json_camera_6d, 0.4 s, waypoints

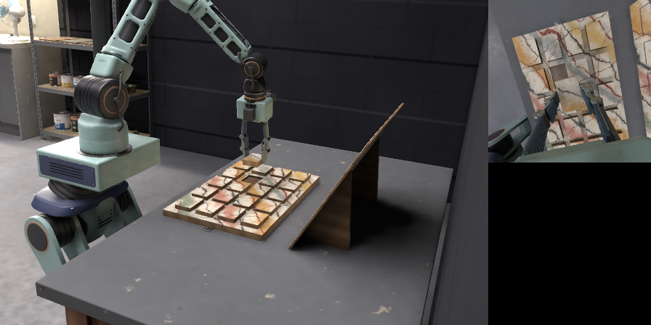R 35 -27 1511, 2 90 43, 91 17 -38, 50. Base. Camera 599, 4 -94 -33
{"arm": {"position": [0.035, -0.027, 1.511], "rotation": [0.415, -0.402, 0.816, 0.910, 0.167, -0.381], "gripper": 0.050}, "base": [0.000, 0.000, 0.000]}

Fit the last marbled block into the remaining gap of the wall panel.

{"arm": {"position": [0.029, 0.002, 1.570], "rotation": [0.431, -0.404, 0.806, 0.902, 0.172, -0.396], "gripper": 0.045}, "base": [0.000, 0.000, 0.000]}
